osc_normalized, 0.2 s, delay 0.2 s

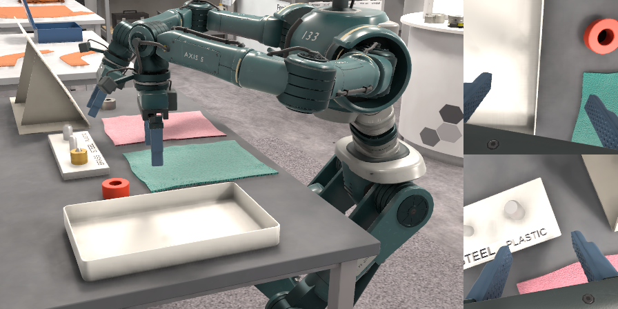R 610 -203 890, 47 1 -88, 3 -100 0, 70. L 501 260 930, 0 0 -100, 0 -100 0, 110. Base. Camera 609 1356 1316, -22 -91 -34, -97 23 1

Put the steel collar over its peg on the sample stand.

[-0.053, -0.332, -0.005, 0.007, -0.007, -0.005, -0.40, 0.000, 0.000, 0.000, 0.000, 0.000, 0.000, -1.00, 0.000, 0.000, 0.000]
